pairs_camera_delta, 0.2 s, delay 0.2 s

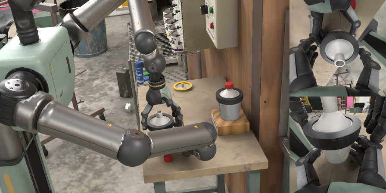R 74 144 1458, -52 -12 84, 82 -36 45, 75, tips 0 -52 145, 23 42 147, 0 40 147, -23 38 146. L 61 91 1435, 11 87 48, -92 27 -28, 113, tips 0 66 145, 23 -66 146, 0 -65 147, -23 -64 147. Base. Camera 868, -12 -87 -48

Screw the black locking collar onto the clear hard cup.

R: position x=+0 y=+0 z=+0 grip=-15 thumb thumb_x=+0 thumb_y=+28 thumb_z=-2 index index_x=+0 index_y=-19 index_z=-2 middle middle_x=+0 middle_y=-17 middle_z=-2 ring ring_x=+0 ring_y=-15 ring_z=-2 | L: position x=-1 y=-2 z=+0 rotation rx=-3.7 ry=-31.1 rz=-17.0 grip=+1 thumb thumb_x=+0 thumb_y=+1 thumb_z=+0 index index_x=+0 index_y=+1 index_z=+0 middle middle_x=+0 middle_y=-1 middle_z=+0 ring ring_x=+0 ring_y=+0 ring_z=+0 | base forward=+0 left=+0 turn_left=+0.0
